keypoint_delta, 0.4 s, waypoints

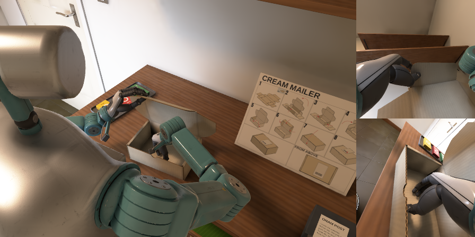R -86 826 688, 6 99 -11, -47 13 87, 37, tips 15 21 124, 21 74 126, 4 73 125. L -141 613 772, 99 6 13, -5 99 -12, 0, tips 25 -59 117, 21 -68 125, 0 -57 127. Base. Camera 847, -2 68 74, 100 3 0

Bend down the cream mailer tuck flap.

R502515500507496487503502494t500500500i501503501m500500500 L504530506501487503499486499t495486491i500519494m505517492 B500500500
